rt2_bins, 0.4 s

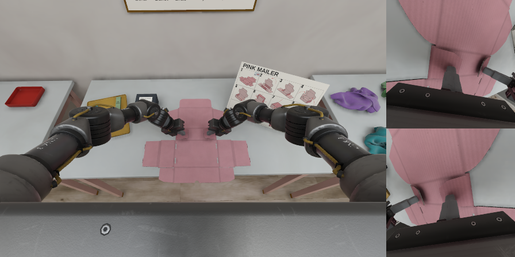R 570 -89 31, 11 46 -88, 0 -88 -47, 0. L 570 56 30, 10 -47 -88, -1 -88 47, 0. Base. Head 0 59. Camera 119 0 830, 52 0 -86, 0 -100 0

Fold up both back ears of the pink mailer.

0 129 132 130 119 142 134 252 129 124 130 137 141 122 254 128 128 128 128 128
